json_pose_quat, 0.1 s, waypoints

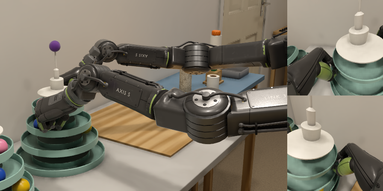R 738 -175 116, 11 39 -92, 99 -1 11, 0, tips 15 38 123, 17 50 125, 6 44 69, -10 41 61, -21 40 55. L 730 -30 115, 13 -39 -91, -99 -8 -10, 0, tips 11 -38 122, 19 -47 124, 6 -44 66, -10 -42 59, -21 -41 53. Base. Camera 461 1010 543, 3 -95 -30, -100 -3 1
{"right": {"position": [0.738, -0.175, 0.116], "rotation": [0.100, -0.688, -0.696, -0.180], "gripper": 0.000, "thumb": [0.015, 0.038, 0.123], "index": [0.017, 0.050, 0.125], "middle": [0.006, 0.044, 0.069], "ring": [-0.010, 0.041, 0.061], "little": [-0.021, 0.040, 0.055]}, "left": {"position": [0.730, -0.030, 0.115], "rotation": [0.100, 0.713, -0.669, 0.183], "gripper": 0.000, "thumb": [0.011, -0.038, 0.122], "index": [0.019, -0.047, 0.124], "middle": [0.006, -0.044, 0.066], "ring": [-0.010, -0.042, 0.059], "little": [-0.021, -0.041, 0.053]}, "base": [0.000, 0.000, 0.000]}

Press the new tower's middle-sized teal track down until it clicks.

{"right": {"position": [0.737, -0.175, 0.117], "rotation": [0.098, -0.690, -0.696, -0.173], "thumb": [0.015, 0.040, 0.123], "index": [0.018, 0.047, 0.124]}, "left": {"position": [0.730, -0.030, 0.116], "rotation": [0.103, 0.714, -0.669, 0.181], "thumb": [0.014, -0.040, 0.122], "index": [0.019, -0.049, 0.125], "middle": [0.006, -0.044, 0.067], "ring": [-0.010, -0.041, 0.060], "little": [-0.021, -0.040, 0.054]}}
